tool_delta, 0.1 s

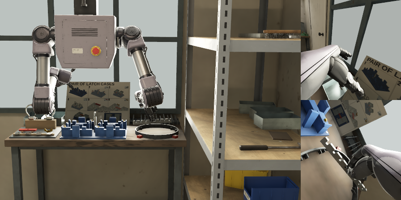R 16 516 2155, 30 94 16, -38 -4 92, 0, tips 15 41 123, 21 55 125, 5 54 124, -12 43 56, -28 40 51. L -535 333 2292, 21 61 76, 88 22 -42, 96, tips 15 12 123, 26 -105 124, 5 -106 125, -16 -106 122, -40 -102 103. Base. Camera 589, 0 18 98, 100 -1 0

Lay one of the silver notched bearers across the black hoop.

R499472500506499516501t507539476i498478489m500480487r500500500l500499500 L500500500 B500500500
